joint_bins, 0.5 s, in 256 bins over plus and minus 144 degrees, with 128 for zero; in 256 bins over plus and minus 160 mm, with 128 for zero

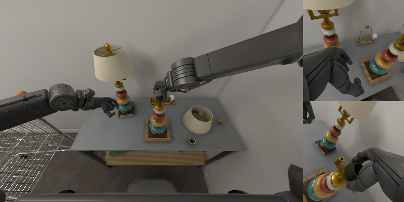R joints 133 30 -125 126 -106 47 -101, 452 -38 325, 0 0 -100, 91 41 0, 34, tips 6 16 104, 21 62 105, 6 63 105, -8 33 49, -18 33 44. L joints 95 78 -101 131 88 -45 71, 411 163 272, -25 -64 -72, -95 3 31, 23, tips 13 -15 91, 14 -64 91, 5 -37 63, -8 -33 55, -18 -33 50. Torso joints 728. Base. Head 0 48. Camera 132 2 657, 67 0 -74, 0 -100 0

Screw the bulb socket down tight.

128 128 128 128 128 128 128 66 120 112 131 129 134 129 129 136 130 128 129 127 127 129 128 128 128 128 128 128 128 128 75 128 128 128 128 128 128 128 128 128 128 128 128 128 128 128 128 128 128 128 128 128
